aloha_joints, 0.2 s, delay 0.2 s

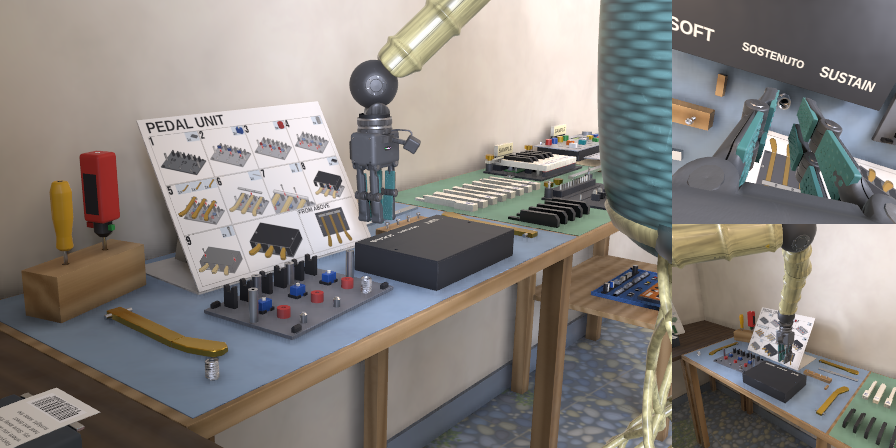R joints 107 39 36 96 -75 -48 43, 736 -310 83, -5 0 -100, -1 100 0, 23. Torso joints 803. Camera -124 826 432, 62 -74 -26, -76 -65 0
[1.864, 0.689, 0.621, 1.678, -1.309, -0.843, 0.750, 0.21, 0.803]

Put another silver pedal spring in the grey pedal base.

[1.827, 0.670, 0.610, 1.653, -1.314, -0.808, 0.751, 0.21, 0.803]
